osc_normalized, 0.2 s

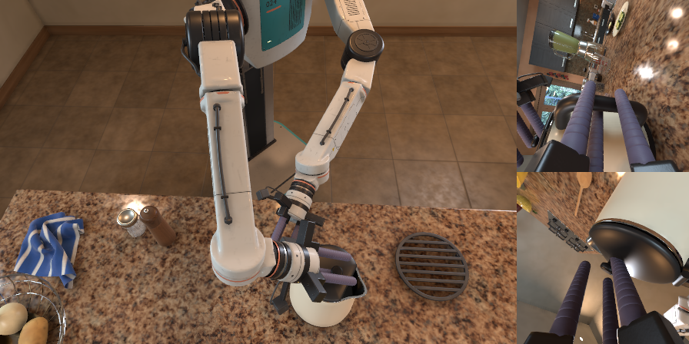R 784 -451 227, 48 64 -60, -37 -47 -80, 38. L 643 -506 128, 40 -90 -16, -53 -9 -84, 36. Camera 840 -680 896, -44 32 -84, 65 76 -5

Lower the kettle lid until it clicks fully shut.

[0.000, 0.000, 0.000, 0.000, 0.000, 0.000, 0.34, 0.000, 0.000, 0.000, 0.000, 0.000, 0.000, 0.74]
